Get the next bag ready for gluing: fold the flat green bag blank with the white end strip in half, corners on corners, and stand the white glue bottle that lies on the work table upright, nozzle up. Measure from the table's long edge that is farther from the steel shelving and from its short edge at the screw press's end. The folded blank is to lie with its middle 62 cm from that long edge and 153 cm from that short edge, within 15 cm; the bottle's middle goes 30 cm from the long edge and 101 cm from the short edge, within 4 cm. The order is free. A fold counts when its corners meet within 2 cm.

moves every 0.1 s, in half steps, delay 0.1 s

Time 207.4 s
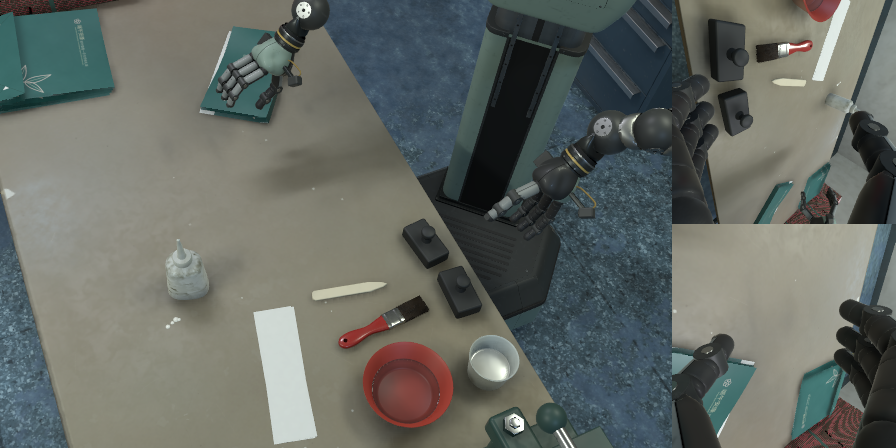C557 R466814529445574462439433458097t500442645i523557647m500557647r477557647e477697599 L592799453437571468436430468125t500572645i523431647m500429647r477430647e714740460

R508484429500486498500t500488500i500511500m500512500r500512500
R507486439500488498500t500489500i500511500m500512500r500512500
R504488453500490500500t500489500i500511500r500511499 Lr500499500
R503494473t500494500m500508499r500507499
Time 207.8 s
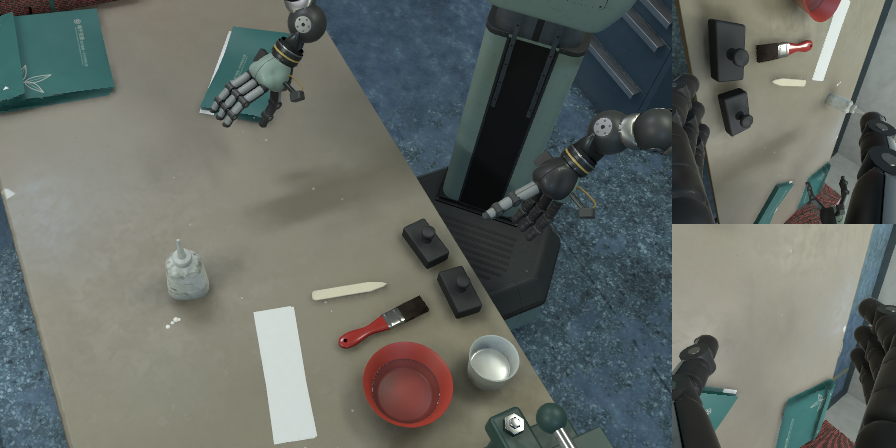C557 R467812518448574458442433453121t500431646i523570647m500569647r477570647e476701599 L592799453437571468436430468126t500576645i523426646m500426646r477426646e714740460

R503496492t500495500i500504500
Rt500496500m500503500r500502500
Rt500497499
hold
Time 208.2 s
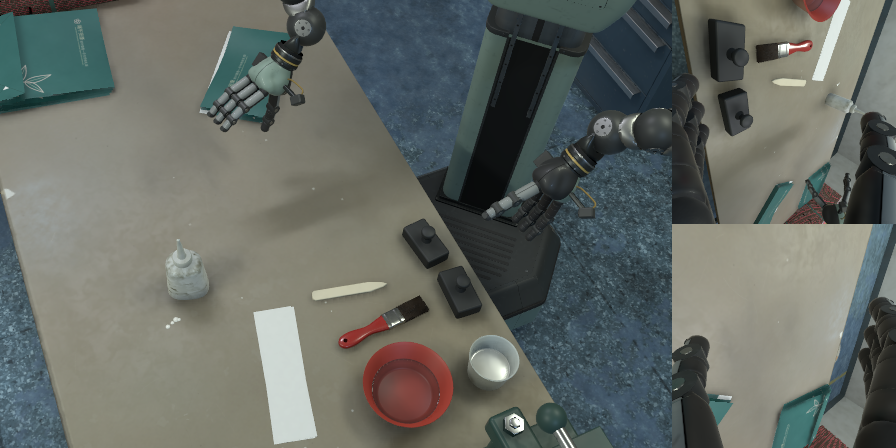C557 R467812516448574458442433453126t500425645i523574647m500575646r477574646e476702599 L593799453437571468436430469126t500576645i523426646m500426646r477426647e714740460

hold
Rt500499500
hold
hold
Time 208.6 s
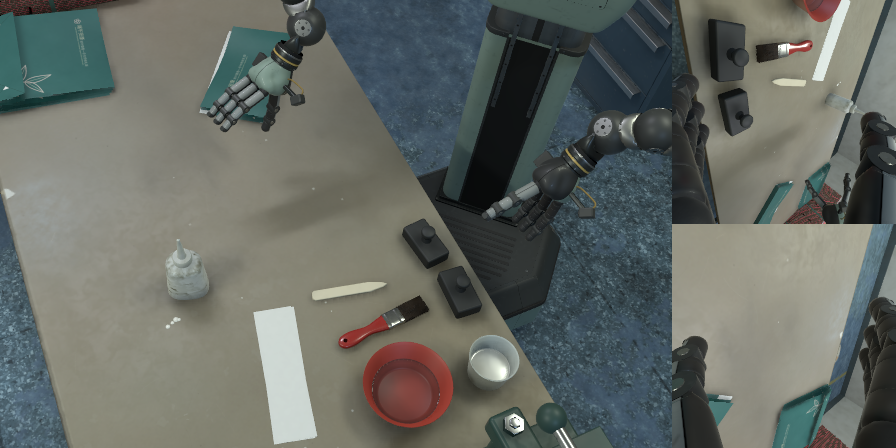C557 R467812516448574458442433453126t500424645i523574647m500574647r477574647e476702599 L593799453437571468436430468126t500576645i523426646m500426646r477426647e714740460

hold
hold
hold
hold
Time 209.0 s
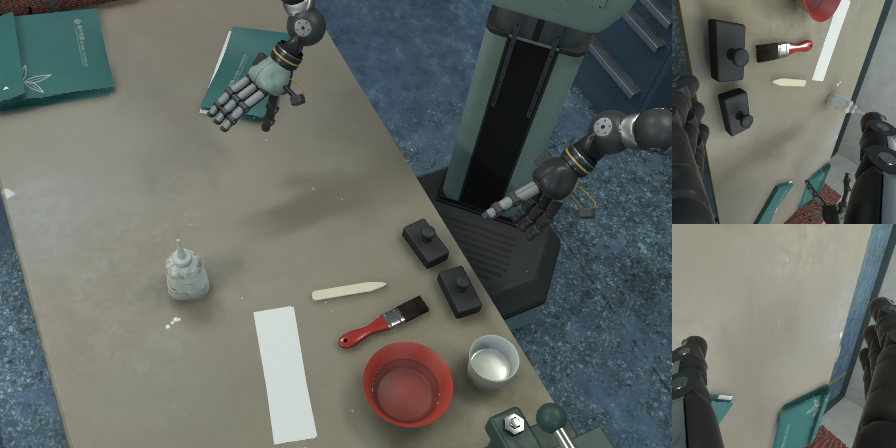C557 R467812516448574458442433453126t500424645i523574647m500574647r477574647e476702599 L593799453437571468436430468126t500576645i523426646m500426646r477426647e714740460

done
